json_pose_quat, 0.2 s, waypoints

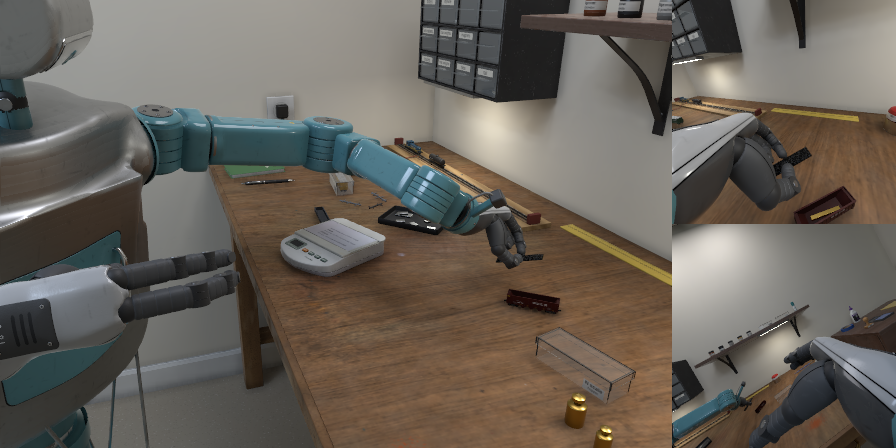R 485 -120 1045, -4 98 -20, 97 8 23, 96, tips 15 -12 123, 21 106 124, 4 106 125. L 688 460 839, 59 10 -80, 3 -99 -11, 4, tips 18 -32 107, 18 -59 109, 6 -43 68. Camera 799 -420 1255, -42 82 -38, 89 46 -1
{"right": {"position": [0.485, -0.120, 1.045], "rotation": [0.402, -0.468, -0.616, -0.491], "gripper": 0.096, "thumb": [0.015, -0.012, 0.123], "index": [0.021, 0.106, 0.124], "middle": [0.004, 0.106, 0.125]}, "left": {"position": [0.688, 0.460, 0.839], "rotation": [0.055, -0.949, 0.003, -0.310], "gripper": 0.004, "thumb": [0.018, -0.032, 0.107], "index": [0.018, -0.059, 0.109], "middle": [0.006, -0.043, 0.068]}}

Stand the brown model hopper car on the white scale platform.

{"right": {"position": [0.484, -0.121, 1.045]}, "left": {"position": [0.705, 0.437, 0.838], "rotation": [0.027, -0.970, -0.013, -0.243], "gripper": 0.001, "thumb": [0.017, -0.033, 0.105], "index": [0.018, -0.055, 0.107], "middle": [0.006, -0.043, 0.069]}}
